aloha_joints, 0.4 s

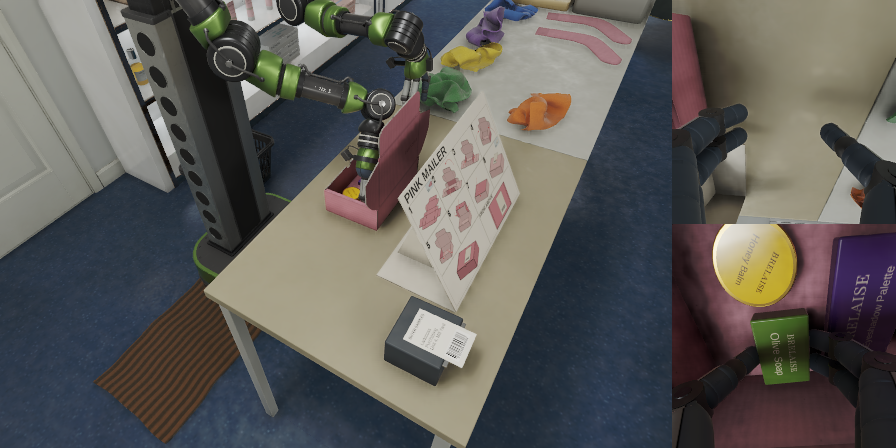R joints -30 19 52 -39 -87 -50, 534 -56 786, 18 0 -98, -1 100 0, 38, tips 0 -28 145, 12 27 147, -12 27 147. L joints -9 3 93 -41 -97 -83, 506 230 897, 11 0 -99, -2 100 0, 64, tips 0 41 146, 12 -39 147, -12 -40 147. Torso joints 749. Base. Camera 935 -807 1597, -40 56 -73, 84 54 -5
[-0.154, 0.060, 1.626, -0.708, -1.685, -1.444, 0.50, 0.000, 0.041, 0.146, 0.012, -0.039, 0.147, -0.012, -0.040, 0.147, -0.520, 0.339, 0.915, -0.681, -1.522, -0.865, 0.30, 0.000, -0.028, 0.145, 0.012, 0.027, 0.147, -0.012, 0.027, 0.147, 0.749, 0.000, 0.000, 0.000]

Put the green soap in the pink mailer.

[-0.154, 0.061, 1.626, -0.708, -1.684, -1.445, 0.51, 0.000, 0.041, 0.146, 0.012, -0.040, 0.147, -0.012, -0.040, 0.147, -0.520, 0.345, 0.894, -0.680, -1.511, -0.853, 0.19, 0.000, -0.019, 0.143, 0.012, 0.018, 0.145, -0.012, 0.019, 0.145, 0.748, 0.000, 0.000, 0.000]
